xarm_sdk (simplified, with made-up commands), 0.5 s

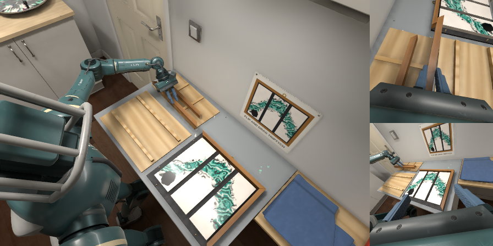R 323 -359 306, 57 67 -48, 71 -69 -12, 110. L 502 368 102, 15 -61 -78, -97 -24 0, 19. Base. Camera 261 -317 958, 23 51 -83, 91 -41 -1
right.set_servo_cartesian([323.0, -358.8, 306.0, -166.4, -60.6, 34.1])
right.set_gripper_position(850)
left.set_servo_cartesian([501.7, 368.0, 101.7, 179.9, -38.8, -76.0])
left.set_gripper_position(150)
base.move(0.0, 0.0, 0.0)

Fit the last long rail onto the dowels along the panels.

right.set_servo_cartesian([322.8, -359.0, 306.0, -166.4, -60.6, 34.1])
left.set_servo_cartesian([444.9, 236.5, 108.6, 180.4, -39.1, -75.8])
left.set_gripper_position(0)
base.move(0.0, -0.2, 0.0)
